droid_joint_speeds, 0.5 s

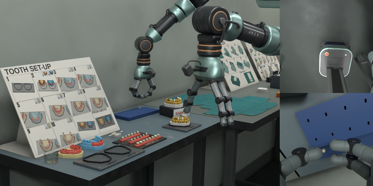R joints -38 67 73 80 -48 -23, 218 -645 882, -1 0 -100, 100 3 -1, 9, tips 0 -14 130, 12 13 130, -12 12 131. L joints 31 -12 73 -11 -105 94, 572 144 1021, 0 0 -100, 0 -100 0, 126, tips 0 75 145, 12 -74 147, -12 -74 147. Torso joints 905. Base. Camera 1363 995 1293, -56 -81 -19, -83 56 2

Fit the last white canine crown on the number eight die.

[0.58, -0.36, -0.68, -0.18, -0.17, -0.39, 0.92, 0.000, 0.000, 0.000, 0.000, 0.000, 0.000, 0.000, 0.000, 0.000, 0.00, 0.00, 0.00, 0.00, 0.00, 0.00, 0.00, 0.000, 0.000, 0.000, 0.000, 0.000, 0.000, 0.000, 0.000, 0.000, 0.000, 0.000, 0.000, 0.000]
